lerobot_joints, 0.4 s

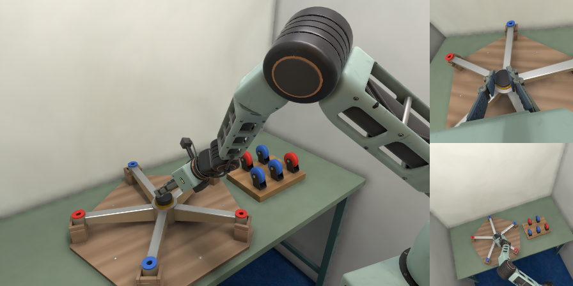R joints -66 49 -37 110 146 28 53, 567 398 131, 60 44 -67, 60 -80 0, 31. Torso joints 353. Base. Camera -143 488 647, 84 -29 -46, -32 -95 1
{"j1.pos": -65.5, "j2.pos": 49.2, "j3.pos": -36.5, "j4.pos": 110.3, "j5.pos": 145.8, "j6.pos": 28.1, "j7.pos": 53.3, "grip.pos": 22, "t1.pos": 353.3, "forward.pos": 0.0, "left.pos": 0.0, "turn_left.pos": 0.0}

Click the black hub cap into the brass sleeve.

{"j1.pos": -64.6, "j2.pos": 51.5, "j3.pos": -35.4, "j4.pos": 109.0, "j5.pos": 145.9, "j6.pos": 28.0, "j7.pos": 53.7, "grip.pos": 22, "t1.pos": 353.3, "forward.pos": 0.0, "left.pos": 0.0, "turn_left.pos": 0.0}
